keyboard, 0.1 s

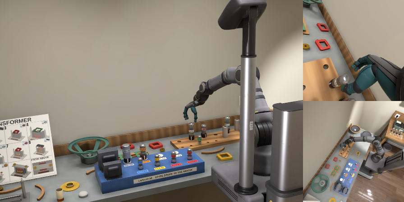R 180 653 1862, 0 100 0, -65 0 76, 52, tips 13 7 104, 18 72 105, 3 71 105. Base. Camera 793, -2 28 96, 100 5 0

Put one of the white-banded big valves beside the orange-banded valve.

> d1 f13 x6 thumb 0 5 0 index 0 -5 0 middle 0 -5 0
